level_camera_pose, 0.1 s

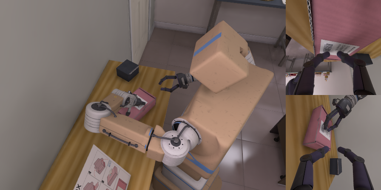R 119 914 836, -95 30 -11, -32 -90 28, 23, tips 0 -20 146, 0 19 147. L -20 977 768, 23 79 57, -93 0 38, 18, tips 0 18 146, 0 -17 147. Base. Camera 1067, 0 77 64, 100 -1 0
R530728459405530489468410528023t500500500i500500500 L495744442523579557407500538018t500500500i500500500 B500500500

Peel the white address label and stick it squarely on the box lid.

R530728459405530489468409528054t500484500i500516500 L494736441523580556408500539057t500521500i500482500
